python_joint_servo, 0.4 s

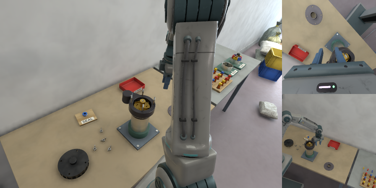R joints 29 22 -27 107 13 54 76, 355 -365 1070, 0 0 -100, -66 75 0, 38. Torso joints 578. Base. Camera 65 210 1529, 45 -61 -65, -75 -66 10
arm.servo_j([0.506, 0.384, -0.479, 1.863, 0.219, 0.943, 1.334])
arm.gripper.move(0.038)
torso.move(0.578)
base.move(0.000, 0.000, 0.000)

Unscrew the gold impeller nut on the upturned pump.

arm.servo_j([0.164, 0.299, -0.629, 2.037, 0.234, 0.875, 2.434])
